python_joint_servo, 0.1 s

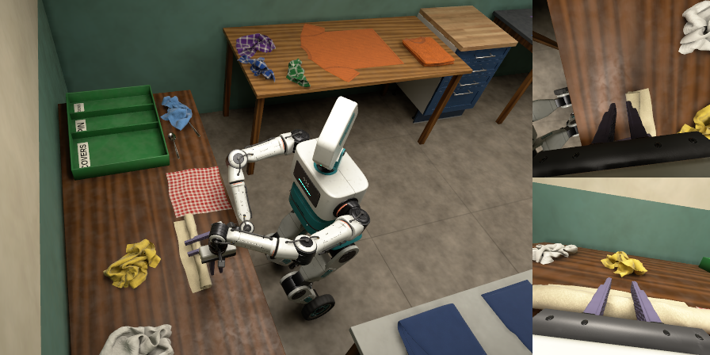R joints 88 4 -123 87 9 -84 -57, 654 -21 45, 97 -9 -20, -10 -100 0, 45. L joints 103 16 -98 51 102 -95 -61, 603 156 123, 0 0 -100, 100 -9 0, 23. Torso joints 263. Base. Camera 945 895 1606, -37 -56 -74, -89 43 12
right.servo_j([1.529, 0.062, -2.153, 1.521, 0.155, -1.461, -0.994])
right.gripper.move(0.045)
left.servo_j([1.794, 0.284, -1.704, 0.889, 1.782, -1.654, -1.065])
left.gripper.move(0.023)
torso.move(0.263)
base.move(0.000, 0.000, 0.000)

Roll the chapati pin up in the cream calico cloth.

right.servo_j([1.545, 0.048, -2.175, 1.477, 0.181, -1.409, -0.985])
left.servo_j([1.798, 0.279, -1.703, 0.878, 1.784, -1.660, -1.070])
torso.move(0.260)
